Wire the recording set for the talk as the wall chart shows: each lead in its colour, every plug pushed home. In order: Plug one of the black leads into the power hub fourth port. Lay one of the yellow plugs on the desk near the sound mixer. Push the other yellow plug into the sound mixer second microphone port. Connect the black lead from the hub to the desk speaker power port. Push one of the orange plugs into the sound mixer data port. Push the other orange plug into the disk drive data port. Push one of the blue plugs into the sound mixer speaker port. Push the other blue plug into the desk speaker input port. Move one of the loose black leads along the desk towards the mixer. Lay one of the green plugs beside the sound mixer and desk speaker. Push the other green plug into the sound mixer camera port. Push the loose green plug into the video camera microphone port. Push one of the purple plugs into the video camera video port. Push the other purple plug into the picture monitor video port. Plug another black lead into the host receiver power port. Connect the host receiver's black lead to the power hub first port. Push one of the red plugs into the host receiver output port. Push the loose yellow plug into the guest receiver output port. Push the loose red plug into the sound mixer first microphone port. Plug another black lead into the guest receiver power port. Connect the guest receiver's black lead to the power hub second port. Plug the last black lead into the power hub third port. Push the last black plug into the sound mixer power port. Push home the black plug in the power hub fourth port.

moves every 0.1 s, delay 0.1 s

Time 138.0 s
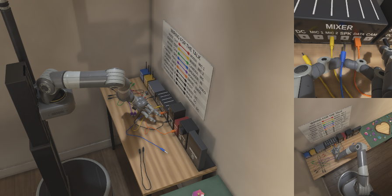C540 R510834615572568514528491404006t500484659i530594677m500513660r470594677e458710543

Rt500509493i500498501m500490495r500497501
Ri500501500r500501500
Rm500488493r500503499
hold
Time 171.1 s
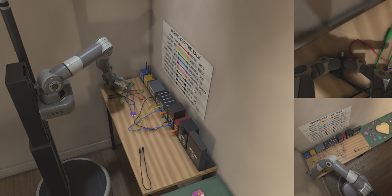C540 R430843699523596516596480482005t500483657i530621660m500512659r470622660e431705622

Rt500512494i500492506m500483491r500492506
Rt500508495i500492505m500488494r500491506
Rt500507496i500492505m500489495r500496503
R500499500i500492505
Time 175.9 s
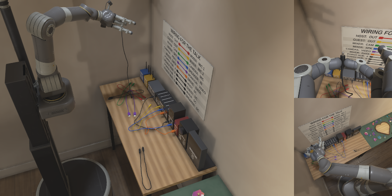C540 R464679659579540547549505413004t500485658i530591678m500512661r470602674e381630534

hold
hold
hold
Ri500502499m500487493r500502499
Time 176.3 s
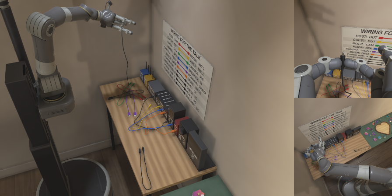C540 R464679659579540547549505413004t500485658i530592677m500512661r470606672e381630534

hold
hold
hold
hold
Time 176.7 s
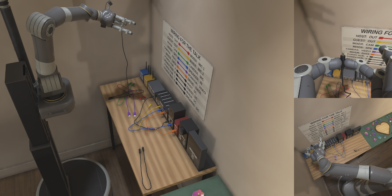C540 R464679659579540547549505413004t500485658i530594676m500512661r470608671e381630534

hold
hold
hold
hold
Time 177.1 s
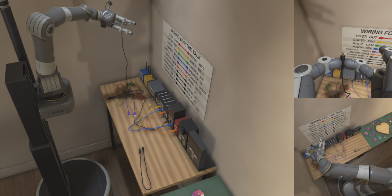C540 R464679659579540547549505413004t500485658i530594676m500512661r470608670e381630534

hold
hold
hold
hold
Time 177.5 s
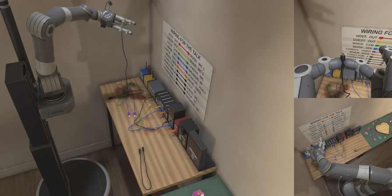C540 R464679659579540547549505413004t500485658i530594676m500512661r470608670e381630534

hold
hold
hold
hold
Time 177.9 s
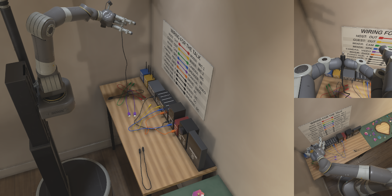C540 R464679659579540547549505413004t500485658i530594676m500512661r470608670e381630534

hold
hold
hold
hold
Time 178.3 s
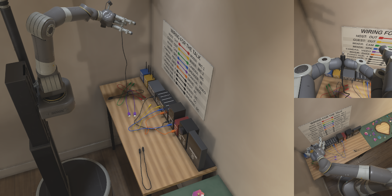C540 R464679659579540547549505413004t500485658i530594676m500512661r470608670e381630534

hold
hold
hold
hold
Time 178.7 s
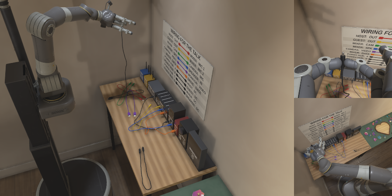C540 R464679659579540547549505413004t500485658i530594676m500512661r470608670e381630534

hold
hold
hold
hold
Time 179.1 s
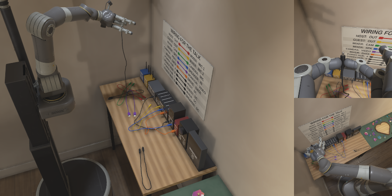C540 R464679659579540547549505413004t500485658i530594676m500512661r470608670e381630534

hold
hold
hold
hold
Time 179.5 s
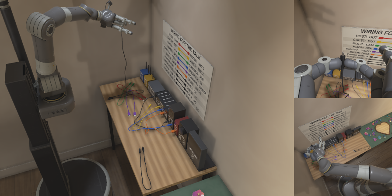C540 R464679659579540547549505413004t500485658i530594676m500512661r470608670e381630534

hold
hold
Rt500508495m500486492
hold
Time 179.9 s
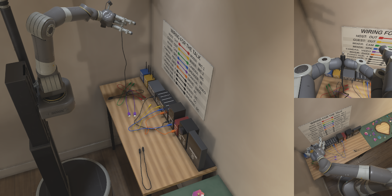C540 R464679659579540547549505413004t500485658i530594676m500512661r470608670e381630534

hold
hold
hold
hold
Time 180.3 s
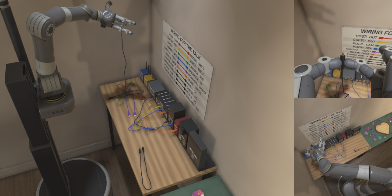C540 R464679659579540547549505413004t500485658i530594676m500512661r470608670e381630534

hold
hold
hold
R498501495499499501500
R496502490498498503500
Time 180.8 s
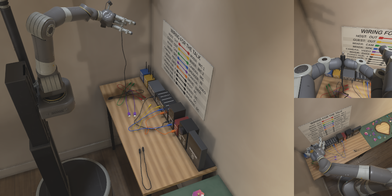C540 R464680658578541547550505413004t500485658i530594676m500512661r470608670e381630533

R495503485498496504500
R493505482497495505500
R492507480496495506500m500485491
R491507480496494506500t500510494m500482489
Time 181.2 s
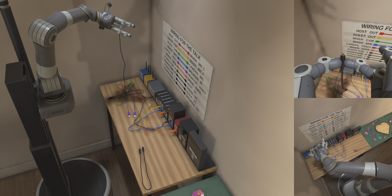C540 R461682652573547550554505416004t500485658i530594676m500512661r470608670e385634524

R491509480495494506500t500512492m500480487
R492511480495494506500t500514491m500478485
R493512481495494506500t500515490m500475483
R494514481495494506500t500517489m500473481
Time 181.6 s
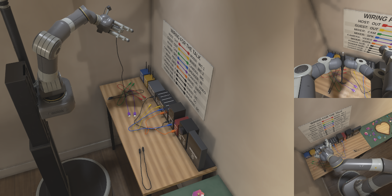C540 R457686643563556553562505421004t500485658i530594676m500512661r470608670e392642511

R494515482494494506500
R494515483494494506500t500517488
R495515485495494505500
R496514486495495505500
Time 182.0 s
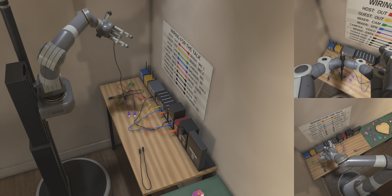C540 R454694634552566554569504428004t500485659i530594676m500512661r470608670e399652500

R497511488496496504500t500516489m500476483
R497507492497497503500m500475482
R498504496m500476483
Rt500513491i500497501m500480487r500498501
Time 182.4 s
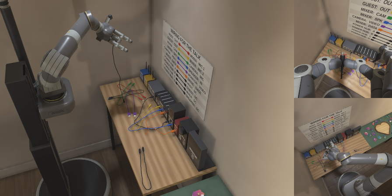C540 R453697630547570553572504431004t500485659i530594676m500512661r470608670e401656497

Rt500509494i500495502m500486491r500497502
Rt500508494i500498501m500487492
Ri500501500
Rr500501499
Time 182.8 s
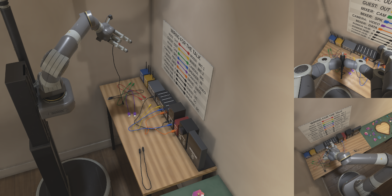C540 R453697630547571553572504431004t500484659i530591677m500512661r470605672e401656497

hold
hold
Ri500501499r500504497
hold
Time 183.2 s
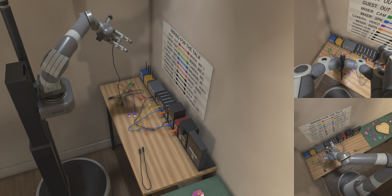C540 R453697630547571553572504431004t500484658i530593677m500512661r470602674e401656497

hold
hold
hold
hold
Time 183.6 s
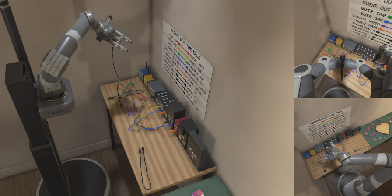C540 R453697630547571553572504431004t500484658i530594676m500512661r470601674e401656497

hold
hold
hold
hold
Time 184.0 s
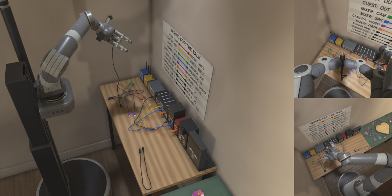C540 R453697630547571553572504431004t500484658i530594676m500512661r470601674e401656497

hold
R501499491498499501500
R504497482497498501500
R506496472496497501500t500509494i500501500m500486491
R508496465494496502500m500487492
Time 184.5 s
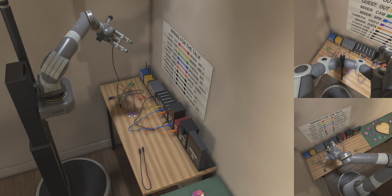C540 R454697625545573552574502432004t500484658i530594676m500512661r470601674e401661492

R509497461493495503500m500486491
R511498458492495502500t500511493m500483489
R512501457491495502500t500513492m500481487
R513503458491495502500t500514491m500478486
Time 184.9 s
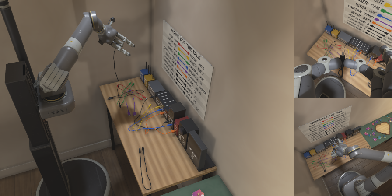C540 R457696609540578548578498437004t500484658i530595676m500512661r470601674e400668485

R514508459491495502500t500516489m500476483
R514513460491495502500t500517488m500474481
R513520463491495502500
R512525466491495502500
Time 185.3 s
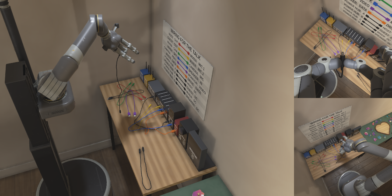C540 R463699591535584541583493444004t500484659i530595676m500512661r470601674e398676479

R511530470491496501500
R511533473491496501500
R509534474491496501500
R509535475492496500500
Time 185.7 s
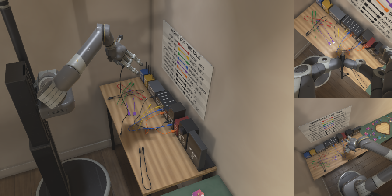C540 R469714575530590532587488453004t500484659i530595676m500511661r470601674e398685474

R509536476493496500500
R509536477494497500500
R509536477494497500500e501524492
R508536477494497500500e501526492
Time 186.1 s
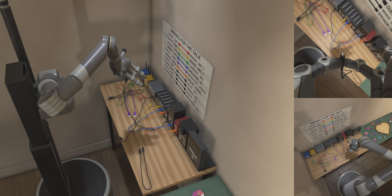C540 R473728566528593525590484459004t500484659i530595676m500511661r470601674e397692471

R509536477495497501500
R509536477496498501500
R509537477496498500500
R509537477497498500500e496532493
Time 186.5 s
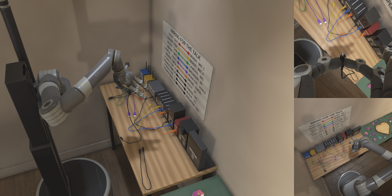C540 R477747554526595519592482465004t500484659i530595676m500511661r470601674e397706467

R509537478497498500500e498535495
R509538480497498500500
R507540484497498501500
R506541487497498501500
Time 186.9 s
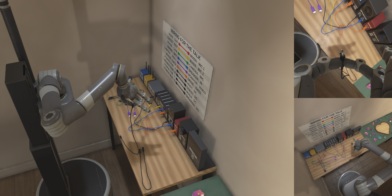C540 R481764544525595517593481469004t500484659i530595676m500511661r470601674e395721465

R505543493497498500500e502533502
R503543500497497500500e503535503
R500543509497497500500e507529506
R498541515497498500500e509525507
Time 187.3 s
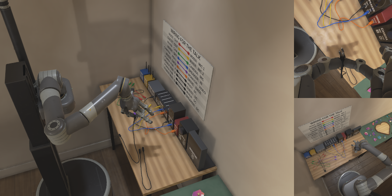C540 R483781542523596514595481473004t500484659i530595676m500511661r470601674e396732466

R495538521497498500500e511522508
R494536525497497500500e513519509
R492534529498497500500e514520511
R491532530498496500500e514521512
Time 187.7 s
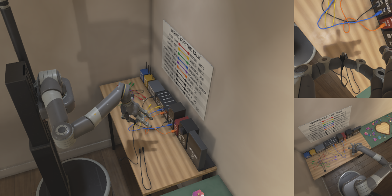C540 R481799550522597511596481478004t500484659i530595676m500511661r470601674e401742469

R490531530498495500500e513521512
R488530531499495499500e511521512
R486527533500494499500e509522512
R485525534501492499500e509522514
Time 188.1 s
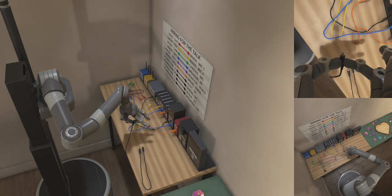C540 R476815566521597510597480486004t500484659i530595676m500511661r470601674e408754477

R484523534501491500500t500516489i500499501m500476484e508522514
R482522534501490500500t500513491i500497502m500481488r500505497e511511512
R483520532501491499500t500510493i500496502m500486491e514500509
R485518529501492499500i500498500m500486492e512504510
